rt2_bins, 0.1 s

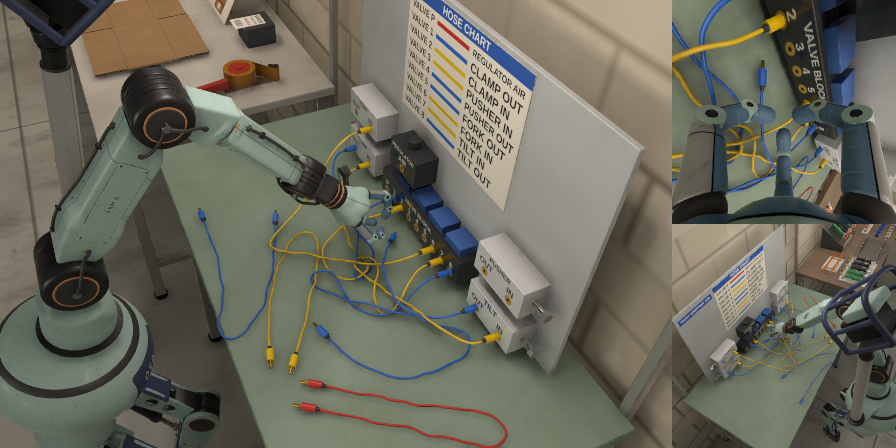R 562 228 97, 67 19 -72, 67 -56 48, 22, tips 0 -19 132, 17 9 132, -17 9 132. Base. Camera 447 -811 1105, 1 72 -70, 100 -2 0

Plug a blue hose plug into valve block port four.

0 130 129 128 129 132 147 216 128 128 128 128 128 128 128 128 128 128 128 128
